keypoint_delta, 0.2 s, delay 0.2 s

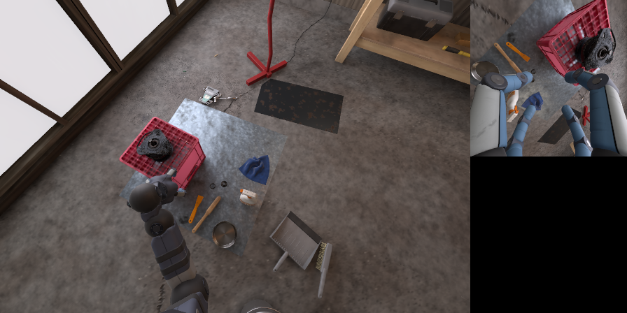R -255 684 143, -14 94 31, 36 -24 90, 76, tips 0 -46 146, 46 0 147, 0 46 147, -46 0 147. Base. Camera 1213, 0 93 36, 100 0 0

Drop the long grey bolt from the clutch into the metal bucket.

R500500499502499504498502496t500500500i500500499m500500499r500500499 B579568512
